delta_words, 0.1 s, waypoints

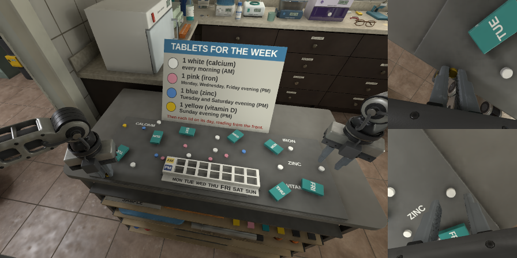R 403 450 287, 0 100 0, 82 0 -57, 34. L -265 482 268, 0 100 0, 97 0 23, 12. Base. Camera 509, 0 73 68, 100 0 0

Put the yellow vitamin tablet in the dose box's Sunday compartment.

L right 3 up 24 tipaway 0 close 12 B500500500
